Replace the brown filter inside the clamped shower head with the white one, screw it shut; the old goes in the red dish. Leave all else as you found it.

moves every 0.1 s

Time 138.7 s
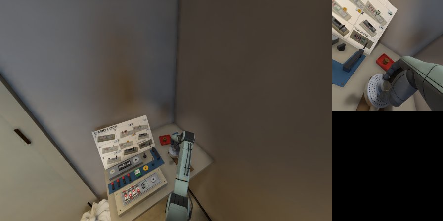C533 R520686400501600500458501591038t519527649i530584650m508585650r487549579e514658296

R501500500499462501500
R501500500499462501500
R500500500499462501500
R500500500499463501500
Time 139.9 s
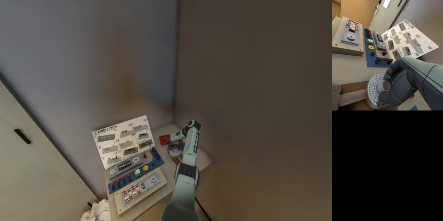C533 R520686400500600500401500517037t519528649i530584650m508584650r487549579e524635319

hold
Rt500504500i500496500m500495500
Rt500504500i500496500m500495500
Rt500501500m500495500
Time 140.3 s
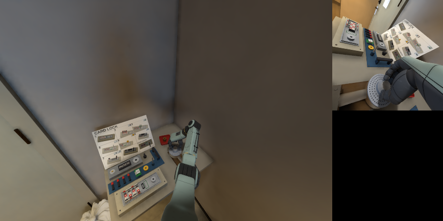C533 R520686400500600500401500517027t520532649i530579650m508577650r487549579e524635319

Rt500499500i500496500m500495500
Ri500496500m500500499
Rt500501500i500501500m500499499
Rt500507499i500500499m500497499r500500499
Rt501512497i500498499m500494498r500500496
Rt501508498m500495498
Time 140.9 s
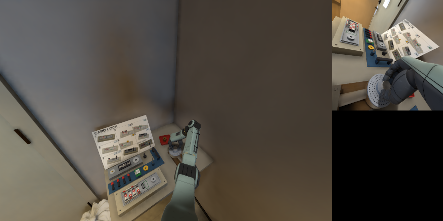C533 R520686400500600500401500517024t520534648i531578649m508576650r487549577e524635318

R500499500500502500500t501508498r500500496
R500499500499513500500t501509498i499496499m500494498r500500497
R500500500500525500500r500500497
R500500499500533500500r500501497
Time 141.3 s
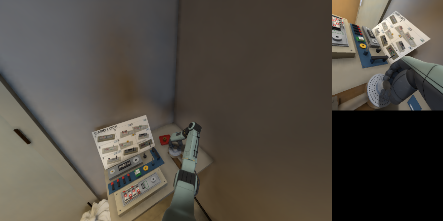C533 R520686400500600500409500542024t520534648i531578649m508575650r487549573e523641313

R500499499500537500500r500501497
R500500499500538500500t501511498i499496499m500494498r500501497
R500500499500539499500t501512497i499495499m500493497r500501497
R499500499500539499500t501513497
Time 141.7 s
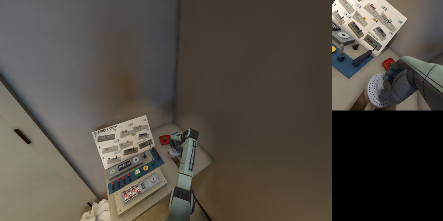C533 R520686400500600499449501586023t519534648i530578649m508576650r487550569e517654300

R499500500501538499500r500501498
R500500500501536499500r500501499
R500500500500536499500
R500500500500536499500
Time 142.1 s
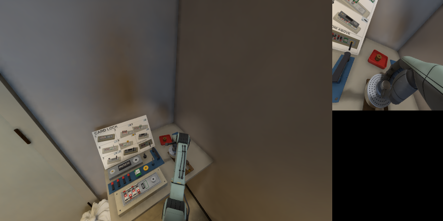C533 R520686400499600500503500600023t519534648i530577649m508576650r487551568e510660292

R499500500500535499500
R499500500500535499500
R500500500499536499500
R500499500499536499500
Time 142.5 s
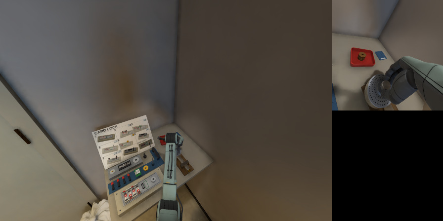C533 R520686400499600500554500584023t519534648i530577649m508576650r487551568e503661292

R499499500499537499500t503513497i499494499
R499499500500538500500
R500500500500539500500
R500500501499539499500
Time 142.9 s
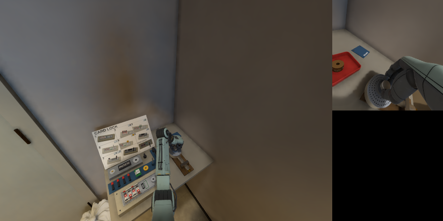C533 R520686400499600501592501539023t520534649i530577650m508575650r487551568e497656300

R499499501498539499500
R499499501499538500500
R500499500499525500500
R500499500499509500500
